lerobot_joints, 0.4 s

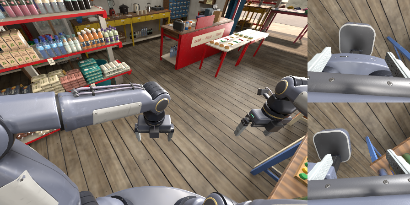R joints 20 -5 0 102 -19 76 -17, 322 -399 1150, 0 0 -100, 0 -100 0, 110. L joints -39 19 10 105 -17 73 57, 307 -2 1137, 0 0 -100, 0 -100 0, 110. Torso joints 577. Base. Head 0 45. Camera 52 -1 1594, 71 0 -71, 0 -100 0
{"right_j1.pos": 20.5, "right_j2.pos": -4.9, "right_j3.pos": -0.5, "right_j4.pos": 102.0, "right_j5.pos": -19.3, "right_j6.pos": 76.2, "right_j7.pos": -17.4, "right_grip.pos": 100, "left_j1.pos": -39.1, "left_j2.pos": 18.5, "left_j3.pos": 10.3, "left_j4.pos": 105.3, "left_j5.pos": -16.9, "left_j6.pos": 72.8, "left_j7.pos": 56.8, "left_grip.pos": 100, "t1.pos": 577.2, "forward.pos": 0.0, "left.pos": 0.0, "turn_left.pos": 0.0, "pan.pos": 0.0, "tilt.pos": 45.0}

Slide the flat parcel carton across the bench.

{"right_j1.pos": 20.5, "right_j2.pos": -4.8, "right_j3.pos": -0.5, "right_j4.pos": 102.0, "right_j5.pos": -19.3, "right_j6.pos": 76.3, "right_j7.pos": -17.4, "right_grip.pos": 100, "left_j1.pos": -39.1, "left_j2.pos": 18.6, "left_j3.pos": 10.3, "left_j4.pos": 105.3, "left_j5.pos": -16.9, "left_j6.pos": 72.8, "left_j7.pos": 56.7, "left_grip.pos": 100, "t1.pos": 577.2, "forward.pos": 114.0, "left.pos": 3.6, "turn_left.pos": -8.6, "pan.pos": 0.0, "tilt.pos": 45.0}
